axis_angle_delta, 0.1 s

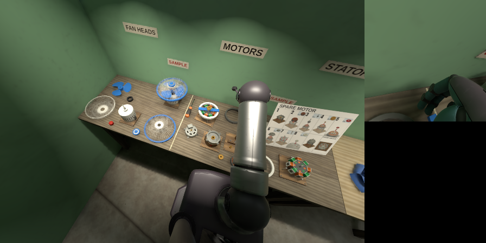R 726 -54 66, 0 0 -100, 69 -72 0, 22, tips 15 28 125, 23 66 126, 6 65 125, -10 40 66, -22 39 60. Base. Camera 9 177 873, 49 17 -85, 33 -94 0

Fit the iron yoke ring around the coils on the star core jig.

position: 0.4 0.1 -0.6; rotation: 0.09 -0.99 0.05 0.3; gripper: 2.2; thumb: 0.0 0.0 0.0; index: 0.0 0.0 0.0; middle: 0.0 0.0 0.0; ring: 0.0 0.0 0.0; little: 0.0 0.0 0.0
base: 0.0 0.0 0.0
